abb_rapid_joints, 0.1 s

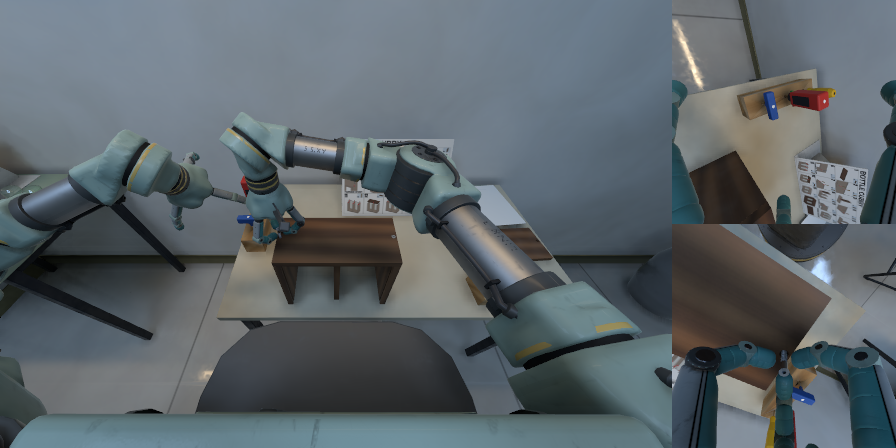R joints 86 -8 -81 79 -138 122 135, 447 142 261, 0 0 -100, 0 100 0, 19, tips 0 -18 132, 15 8 132, -15 9 132. L joints 71 60 -62 127 -163 112 45, 528 320 310, 60 10 -79, 72 35 59, 142, tips 0 101 134, 88 -51 134, -87 -51 134. Torso joints 399. Base. Head 0 49. Camera 104 3 691, 66 0 -76, 0 -100 0
T_ROB_R: MoveAbsJ [86.0,-8.5,-81.4,79.0,-137.8,121.7,134.8], vmax, fine, tool0;
T_ROB_R: g_MoveTo 18.8;
T_ROB_R: Set_thumb [0.0,-17.9,131.9];
T_ROB_R: Set_index [14.8,8.4,131.8];
T_ROB_R: Set_middle [-14.9,8.9,131.9];
T_ROB_L: MoveAbsJ [70.8,60.5,-61.7,126.8,-163.3,112.2,44.6], vmax, fine, tool0;
T_ROB_L: g_MoveTo 142.1;
T_ROB_L: Set_thumb [0.0,101.2,133.7];
T_ROB_L: Set_index [87.8,-50.7,134.2];
T_ROB_L: Set_middle [-87.1,-50.8,134.1];
Set_torso [398.8];
Set_base [0.0,0.0,0.0];
Set_head [0.1,48.8];

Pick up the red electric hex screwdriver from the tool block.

T_ROB_R: g_MoveTo 21.2;
T_ROB_R: Set_thumb [0.0,-19.3,132.9];
T_ROB_R: Set_index [15.9,9.1,132.0];
T_ROB_R: Set_middle [-15.9,9.6,132.1];
T_ROB_L: Set_thumb [0.0,101.6,133.0];
T_ROB_L: Set_index [87.7,-50.7,133.7];
T_ROB_L: Set_middle [-87.7,-51.3,133.9];
